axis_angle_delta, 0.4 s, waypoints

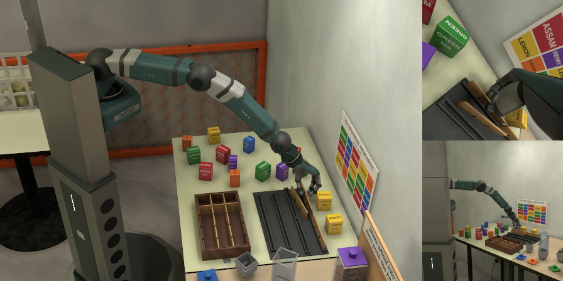R 427 -623 51, -22 -17 -96, 78 -62 -7, 14, tips 15 32 124, 21 61 126, 4 61 125. Base. Camera -827 -1345 1356, 58 55 -60, 68 -73 -2

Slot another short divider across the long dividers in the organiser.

position: 0.0 0.0 -1.1; rotation: -0.42 -0.71 0.56 0.1; gripper: 1.4; thumb: 0.0 0.0 0.0; middle: 0.0 0.1 0.0
base: 0.0 0.0 0.0
